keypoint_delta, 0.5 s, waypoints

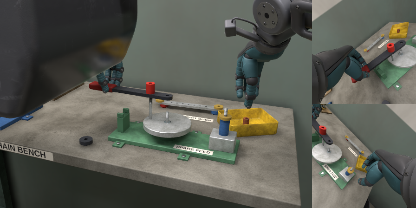R 193 242 644, 0 100 0, 4 0 100, 37, tips 15 21 125, 21 73 125, 4 74 125, -12 73 121. L -110 261 767, 10 99 -2, -54 4 -84, 20, tips 15 -28 125, 20 -64 126, 4 -62 125, -13 -60 122. Base. Camera 383, 0 38 93, 100 -1 0

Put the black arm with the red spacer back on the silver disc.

R500500500500500496500500505t500500500i500500500m500500500r500500500 L500505501508500511492501487t503450472i499533483m501516493r502507497 B500500500
